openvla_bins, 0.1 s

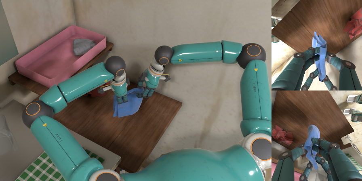R 22 20 1162, -35 64 68, 27 77 -58, 0, tips 0 -24 144, 12 -7 143, -12 -6 144. L -60 37 1141, 4 52 85, -31 -81 50, 3, tips 0 24 144, 12 5 144, -12 4 145. Base. Camera 1848, 2 -73 -68

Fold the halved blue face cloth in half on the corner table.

124 116 123 126 138 140 0 128 128 128 128 128 128 128 128 128 123 112 127 133 138 141 0 128 128 128 128 128 128 128 128 128 128 128 128
